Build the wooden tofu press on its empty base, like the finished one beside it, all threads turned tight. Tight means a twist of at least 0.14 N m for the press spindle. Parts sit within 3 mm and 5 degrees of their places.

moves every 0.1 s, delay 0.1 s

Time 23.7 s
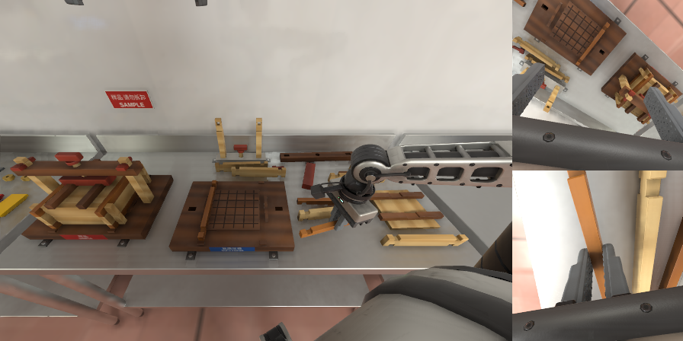C541 R551607319500600500462500592013e614533291 L470498316500600500409500458110e451470252 E475542

R455487515500466500500e470503546
R452495516500467500500e464500548
R452498517500467500500
R452500516500467500500
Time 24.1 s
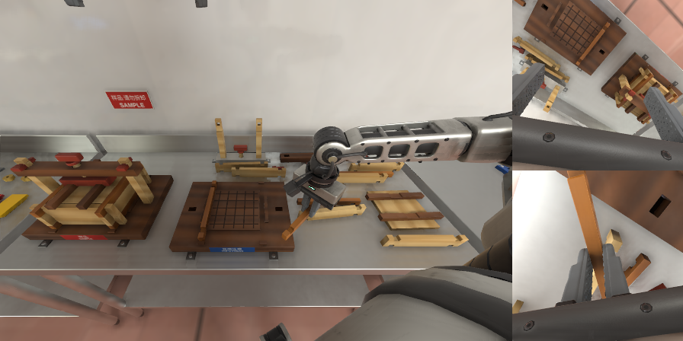C541 R531603325500600499422501562013e599534310 L470498316500600500409500458110e451470252 E475542

R451501516500466501500
R451502516500466501500
R454504515500468501500
R465510511500474501500
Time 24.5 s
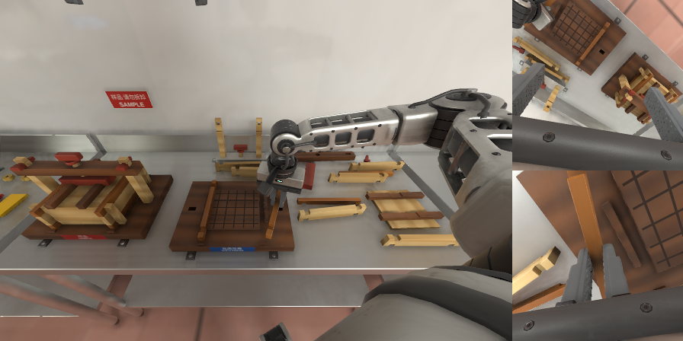C541 R510604332500600499402500518013e580535323 L470498316500600500409500458110e452470252 E475542

R479515507501481500500
R491511504501490500500
R498504501
hold
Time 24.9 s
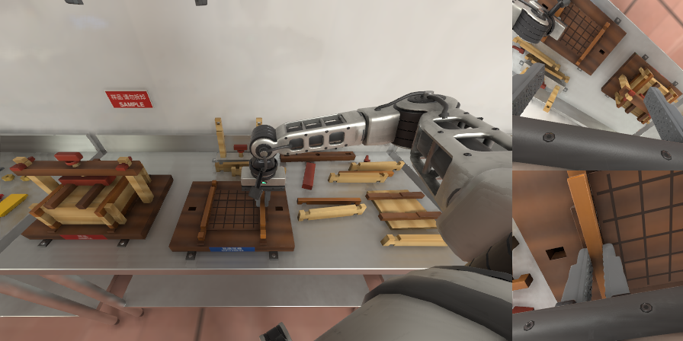C541 R504608334500600500400500500013e574537326 L470498316500600500409500458110e452470252 E475542

hold
R500500500
R500501500e498496501
R500503500e497497501
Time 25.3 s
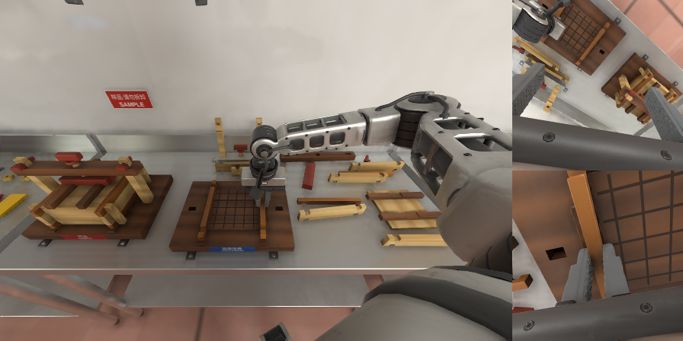C541 R504608334500600500400500500013e574536326 L470498316500600500409500458110e451470252 E475542

R500503500e500500500
R500503500
R500504500
R500506500
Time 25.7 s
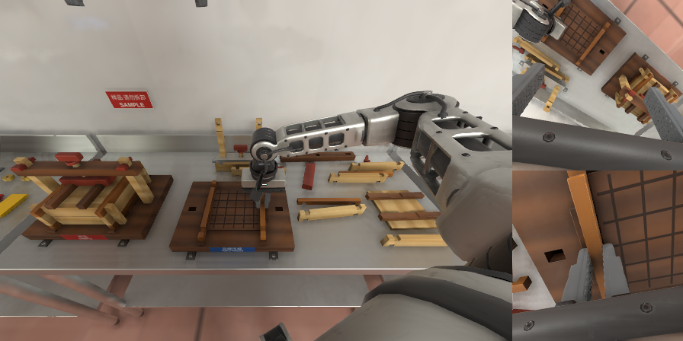C541 R504610334500600500400500500013e574537326 L470498316500600500409500458110e451470252 E475542

R500505500
R500503500
hold
hold
R500501500500500500515
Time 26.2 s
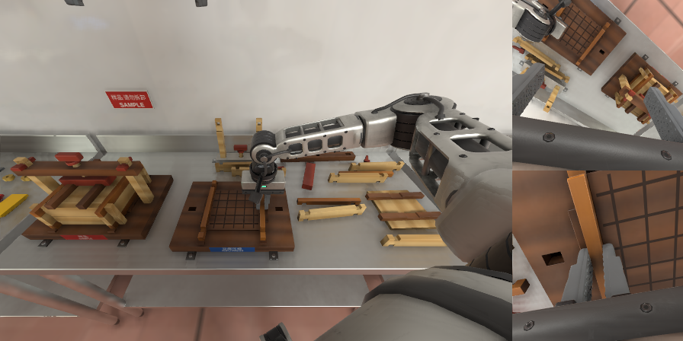C541 R504612334500600500400500500013e573538326 L470498316500600500409500458110e451470252 E475542

hold
hold
hold
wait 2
R501488503500506500500
